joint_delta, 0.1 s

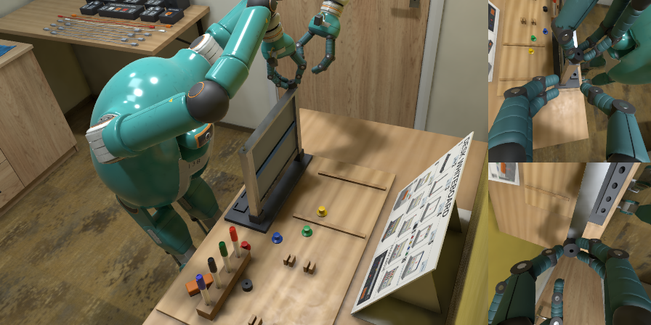R joints 133 22 -59 82 99 -98 -105, 398 159 311, 19 17 -97, -93 -30 -23, 17, tips 0 -17 145, 12 17 146, -12 18 146. L joints 135 90 -96 94 -28 91 -149, 422 229 322, -20 -60 -78, -98 12 16, 32, tips 0 25 145, 12 -24 146, -12 -24 146. Torso joints 430. Base. Camera 901 -824 980, -45 61 -65, 86 48 -14

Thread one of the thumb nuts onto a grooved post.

R483482517422548475460485t500514495i500489496m500488496 L500500500500500500500501t500500500i500500500m500500500 B500500500
